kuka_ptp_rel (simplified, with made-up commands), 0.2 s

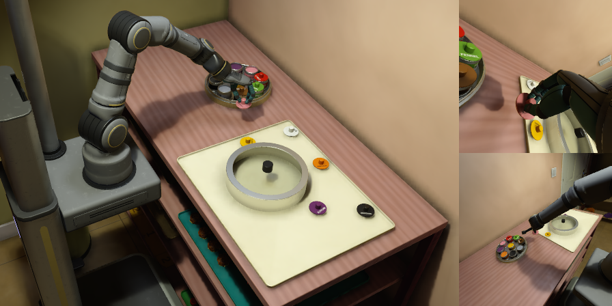R joints -22 20 -3 110 -65 41 104, 536 59 102, 14 -11 -98, 80 -58 18, 9, tips 12 27 104, 18 48 106, 4 49 105. Torso joints 524. Base. Camera -244 -1098 1141, 40 62 -67, 86 -50 5

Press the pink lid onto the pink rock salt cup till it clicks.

PTP_REL {A1 0.10, A2 5.19, A3 2.09, A4 -7.85, A5 1.23, A6 -1.94, A7 -6.61}
GRIP(0.0)
